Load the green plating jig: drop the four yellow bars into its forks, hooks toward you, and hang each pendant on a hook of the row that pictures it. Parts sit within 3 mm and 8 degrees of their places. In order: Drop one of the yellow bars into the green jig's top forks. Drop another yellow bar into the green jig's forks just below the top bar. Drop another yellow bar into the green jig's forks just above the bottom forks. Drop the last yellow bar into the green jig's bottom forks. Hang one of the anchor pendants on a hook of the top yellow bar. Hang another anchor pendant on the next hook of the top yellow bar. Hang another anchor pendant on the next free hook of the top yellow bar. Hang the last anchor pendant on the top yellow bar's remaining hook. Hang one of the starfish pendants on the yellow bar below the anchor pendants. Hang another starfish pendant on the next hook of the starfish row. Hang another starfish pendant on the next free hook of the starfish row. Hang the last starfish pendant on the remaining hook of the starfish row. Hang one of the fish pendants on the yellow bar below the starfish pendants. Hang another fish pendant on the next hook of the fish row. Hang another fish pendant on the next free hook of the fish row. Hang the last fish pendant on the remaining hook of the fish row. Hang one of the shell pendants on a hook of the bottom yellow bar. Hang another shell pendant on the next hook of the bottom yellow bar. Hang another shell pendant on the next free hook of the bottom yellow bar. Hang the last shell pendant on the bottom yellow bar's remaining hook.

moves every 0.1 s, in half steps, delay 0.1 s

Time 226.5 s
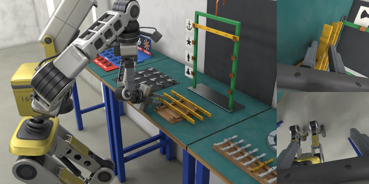C528 R488610470500600500504500400110e442586424 L517686573577544547537410523024e483608594

hold
L500500500
L500500500500500500476
hold
L500500500
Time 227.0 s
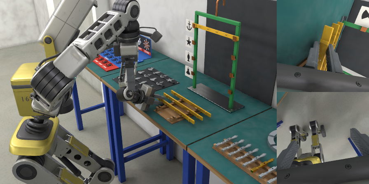C528 R488610470500600500504500400110e442586424 L519687573577544547537410523016e483608594

hold
L500498500
L500484500e494482500
L500466500
L504444501
L511428507
L527418516
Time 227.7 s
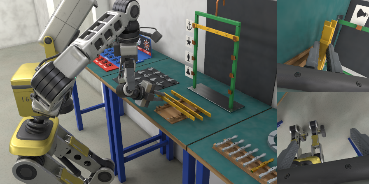C528 R488610470500600500504500400110e442587424 L519680574577544547538410522016e481602596

L540416524
L551418533e467466566
L558420535e473490575
L561422536e475500570
L559424537
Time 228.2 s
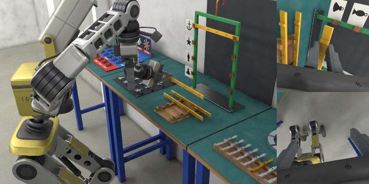C528 R488610470500600500504500400110e442586424 L530659580577544547538410523016e473592611

L559422537
L558422535
L558424535
L558424535
L556428534e487486505
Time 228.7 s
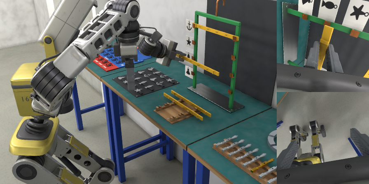C528 R489610470500600500504500400110e442586424 L546638590577544547538410523016e466589621

L551434531
L538448525
L525464517
L513482508
L504494501
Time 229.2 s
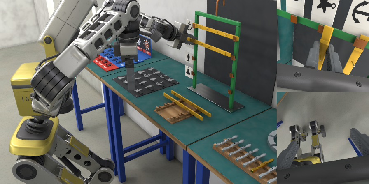C528 R489610470500600500504500400110e442586424 L558623598577544547538410523016e464587622

hold
hold
L511502507498498501500
L523504513
L529506516496500501500
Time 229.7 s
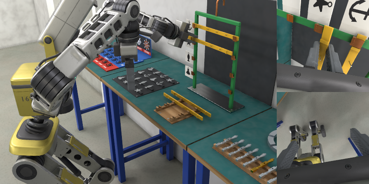C528 R488610470500600500504500400110e442586424 L559622598577544547538410523016e465588621

L523510513
L513514508
L505520503
L502522499
L500520500
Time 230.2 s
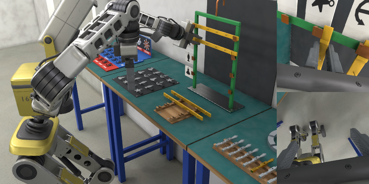C528 R489610470500600500504500400110e442586424 L565626601576545546538411524016e468591621

L499512498
hold
hold
L500502500500500500510
L498502501500500500508
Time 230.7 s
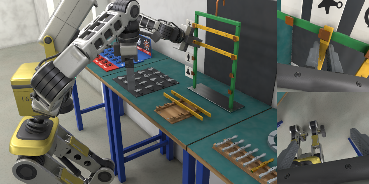C528 R488610470500600500504500400110e442586424 L565629601576545546538411524016e468592621

hold
L500498500
L492492494
L476484485
L457490474
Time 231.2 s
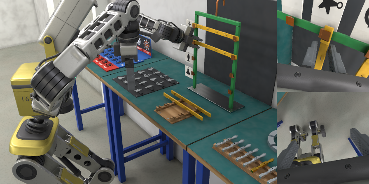C528 R489610470500600500504500400110e442586424 L564628601576545546538411524024e468592622

L442508465
L436538461
L439568464
L444590466
L447596467e524520483
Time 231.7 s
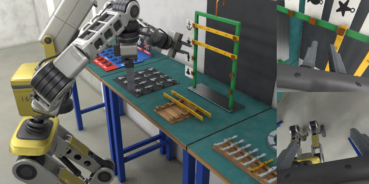C528 R488610470500600500504500400110e442586424 L549635592576545546538411524024e466590623

L447596467e528522476
L447596467e532528470
L447596467500500500500
L446594466
L447592467502500499500
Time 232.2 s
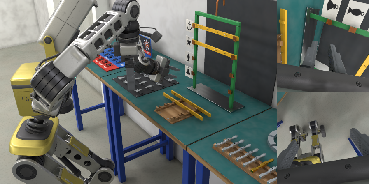C528 R488610470500600500504500400110e442586424 L535660583577545546538411524024e474598616

L449588469
L457576472e529546456
L468556481
L480534490
L492514494
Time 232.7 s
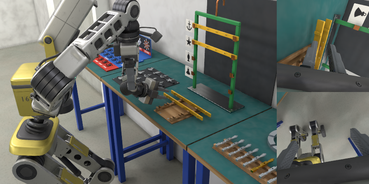C528 R488610470500600500504500400110e442586424 L522681576577544547537410523024e483611605

hold
hold
hold
L511506509
L522512516
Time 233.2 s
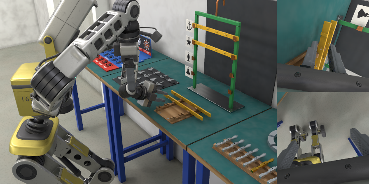C528 R488610470500600500504500400110e442586424 L522683575577544547538410523024e483612604

L525514517
L522512514
L518510511
L514510510
L508506506
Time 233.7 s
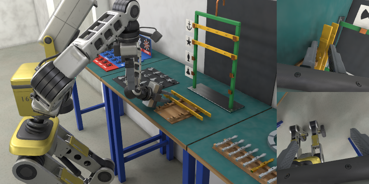C528 R488610470500600500504500400110e442586424 L527686579577544547538410523024e483614607

hold
hold
L500500500500500500476
hold
hold
hold
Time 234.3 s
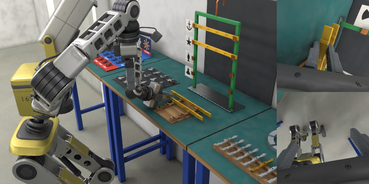C528 R488610470500600500504500400110e442586424 L528687579577544547538410523016e483614607

L500490500
L500476500
L503454501e488464508
L508436504e482452515
L521424512e474448528
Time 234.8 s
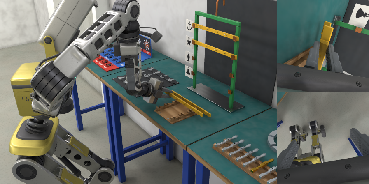C528 R489610470500600500504500400110e442586424 L528680580577544547538410523016e482610608

L537420523e469456540
L553422533e472478554
L563426538e475488551
L567432541e475484538
L567432541e477480525
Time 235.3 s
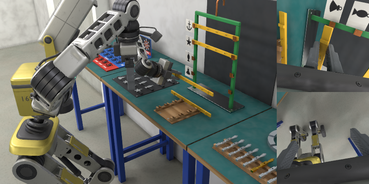C528 R489610470500600500504500400110e442586424 L541660587576545547538410523016e475601619

L564434539e481482519
L561436536e486486513
L551446531e490490508
L537462521
L521476512
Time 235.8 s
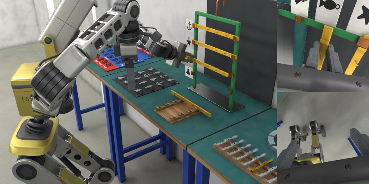C528 R489610470500600500504500400110e442586424 L557644597576544547538410523016e470597623

L508490506
L503496501
hold
hold
L510502505
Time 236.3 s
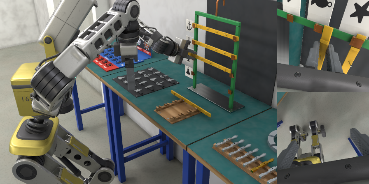C528 R489610470500600500504500400110e442586424 L559642598577544547538410523016e470597623

L523504513
L527506516497500499500
L522510514
L513514506
L504520501
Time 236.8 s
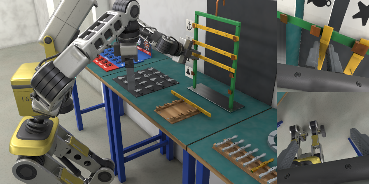C528 R489610470500600500504500400110e442586424 L564645601577544546538410524016e472600623

L500522500e506520506
L500520500e506524511
L500512500
hold
hold
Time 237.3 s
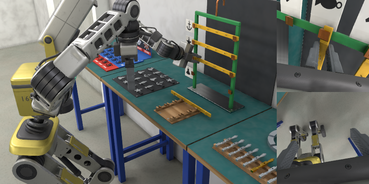C528 R489610470500600500504500400110e442586424 L564648601577544546537410523016e473603624

L500500500500502500510
L500500500500502500508
hold
hold
L492496494
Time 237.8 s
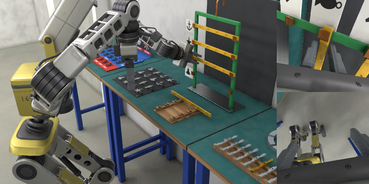C528 R488610470500600500504500400110e442586424 L564648601577544546538410523024e473603625

L478488486
L463486477
L447494469
L442518467
L444550466
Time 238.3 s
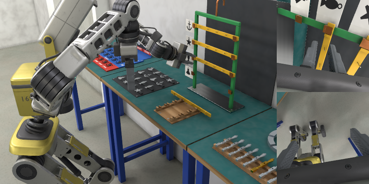C528 R488610470500600500504500400110e442586424 L555647596577544546538410523024e471601625

L449574469e518518483
L449582469
L449580469
L450582471
L452578472
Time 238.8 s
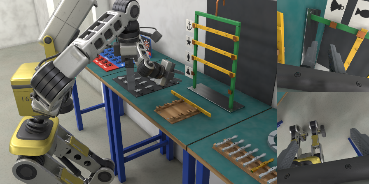C528 R488610470500600500504500400110e442586424 L541666587577544546537410523024e475607622

L455572473e524536466
L463560477
L473544484
L484528491
L492512496
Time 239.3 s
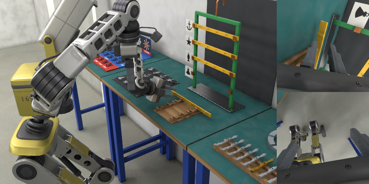C528 R488610470500600500504500400110e442586424 L531682581577544546537410523024e481616615

hold
hold
hold
L513506506501498502500
L523512513
L525516517
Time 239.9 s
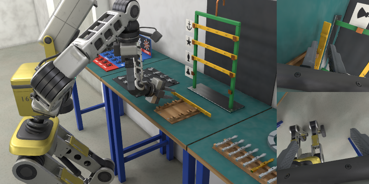C528 R488610470500600500504500400110e442586424 L532683581577544546538410523024e482617614

L522512514502500499500
L518510511
L515508508
L508504506e498510511
L503502503e498508507
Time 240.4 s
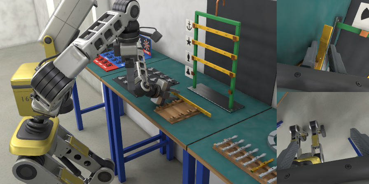C528 R488610470500600500504500400110e442586424 L537687585576544547538410522024e482620615

hold
hold
hold
L499500498500500500476
hold
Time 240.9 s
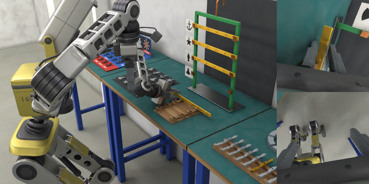C528 R488610470500600500504500400110e442587424 L538687585576544547538410522016e482621616

L500500500
hold
L500490500
L500476500
L505454503
L511434507
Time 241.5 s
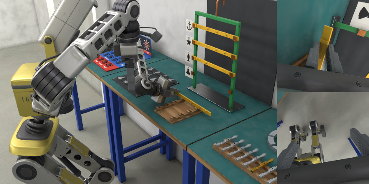C528 R489610470500600500504500400110e442587424 L538684585576544547538410522016e481619617

L529426516497500499500
L553434531e481464524
L569446542e483472518
L572454545
L562464540499500498500
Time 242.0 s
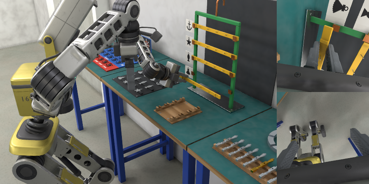C528 R489610470500600500504500400110e442586424 L550667592576545547538410523016e477610622

L546474529
L527486516
L511494507
L503498501
hold
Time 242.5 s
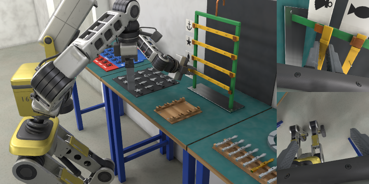C528 R489610470500600500504500400110e442587424 L559662598576544547538410523016e475609624

hold
L511500507
L522502514
L526506514
L521510512
L513514506
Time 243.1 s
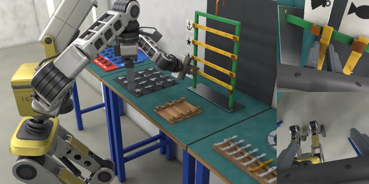C528 R489610470500600500504500400110e442587424 L563663600576544547538410523016e476611624

L505520503
L500522500
L498520501e504504494
L499510498
L499502498
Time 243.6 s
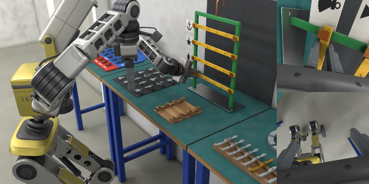C528 R489610470500600500504500400110e442587424 L564668601577544547538410523016e477613623

hold
hold
L500500500500500500510
L500500500500500500508
hold
hold
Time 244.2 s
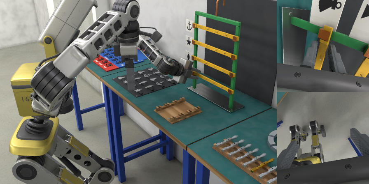C528 R488610470500600500504500400110e442587424 L564668601577544547538410523024e477613623

L490496495
L476486485
L462480481499504504500
L450480483501510510500
L452490495501516516500
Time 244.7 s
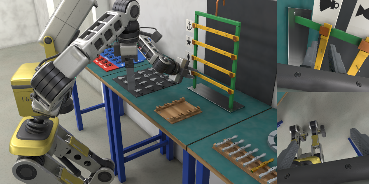C528 R489610470500600500504500400110e442587424 L558665598577546545540411522024e476611624

L463502508503522522500
L472512518503526527500
L475514521503528528500e461506553
L476514523503528528500
L476514523503526527500
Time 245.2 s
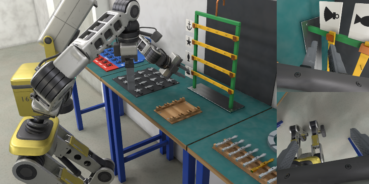C528 R488610470500600500504500400110e442586424 L549667601573561530562422508024e467608636

L474512522503526527500
L474512522505528526500
L474512522505528526503
L472514522503526528500e472516529
L472512524503526528500e475518525
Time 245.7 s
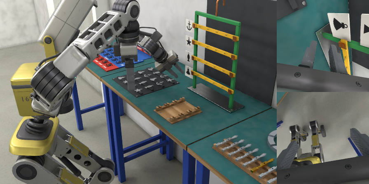C528 R488610470500600500504500400110e442586424 L542670607562577515579440488027e457608645

L472512524503528528500
L472510522503528527500
L472510524505528526500
L470512525505528526500
L470510525503526527500
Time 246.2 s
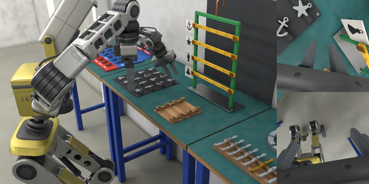C528 R488610470500600500504500400110e442587424 L533673614540591503586463463027e451612651

L470510525503526528500
L470510525505528528500
L470512525505528526500
L470512525503528527500
L470512525503526527503
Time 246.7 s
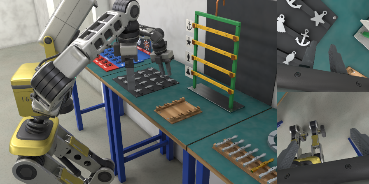C528 R488610470500600500504500400110e442587424 L526676620519598499581484444027e451613651

L470512525505526526500
L475518521503522522500
L484524514503514514500e509502495
L492522509503506508500e507500496
hold
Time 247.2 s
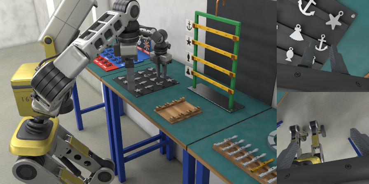C528 R489610470500600500504500400110e442587424 L520681625500600500571500429030e453614650

hold
hold
L500514500
L502528499
L502530499
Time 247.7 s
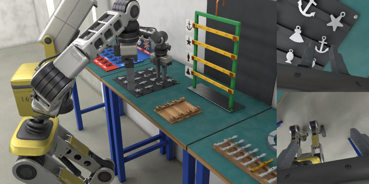C528 R488610470500600500504500400110e442587424 L520683625500600500571500429030e453614650

L500524500
L500520500
L500518500
L500510500
L500504500
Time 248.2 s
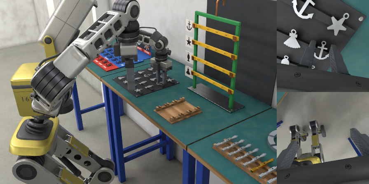C528 R488610470500600500504500400110e442587424 L520689625500600500571500429030e454617650

L500504500500502500483
hold
L500504500497500499500
hold
hold
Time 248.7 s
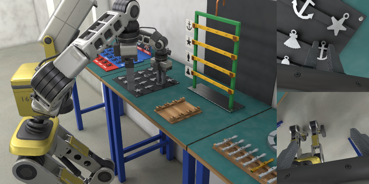C528 R488610470500600500504500400110e442587424 L520689626500600500570500429019e454617650

L500504500500500500500
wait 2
L502482499
L504458494501500497500
L512432479506502492500e501466491
L523420463513504487500
